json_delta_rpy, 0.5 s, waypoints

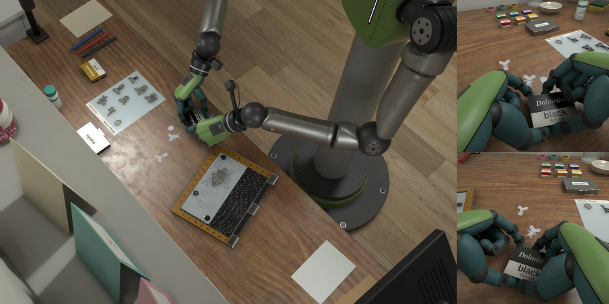R 581 -7 20, -7 55 -83, 99 12 -1, 28, tips 15 17 124, 15 77 125, 6 44 69, -10 40 61, -21 40 56. L 577 21 14, 14 -58 -81, -98 -21 -1, 30, tips 17 -16 124, 17 -77 125, 6 -45 62, -10 -44 56, -22 -42 51. Camera 821 882 1479, -18 -45 -88, -94 33 2

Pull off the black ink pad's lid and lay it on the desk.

{"right": {"position": {"x": 0.3, "y": -0.1, "z": 0.2}, "grip": 0.14, "thumb": {"thumb_x": 5.0, "thumb_y": 44.5, "thumb_z": -17.0}, "index": {"index_x": 6.9, "index_y": -46.0, "index_z": -19.5}, "middle": {"middle_x": 0.0, "middle_y": 0.0, "middle_z": -4.3}, "ring": {"ring_x": 0.0, "ring_y": 0.4, "ring_z": -3.4}, "little": {"little_x": 0.1, "little_y": -0.3, "little_z": -3.0}}, "left": {"position": {"x": -0.5, "y": -0.1, "z": -4.5}, "rotation": {"roll": 0.0, "pitch": -0.1, "yaw": 0.0}, "grip": 0.15, "thumb": {"thumb_x": 3.5, "thumb_y": -41.8, "thumb_z": -14.9}, "index": {"index_x": 3.0, "index_y": 40.3, "index_z": -15.3}, "middle": {"middle_x": 0.0, "middle_y": 0.0, "middle_z": 0.1}, "ring": {"ring_x": -0.4, "ring_y": 0.6, "ring_z": -0.7}, "little": {"little_x": 0.8, "little_y": -0.6, "little_z": -0.3}}}
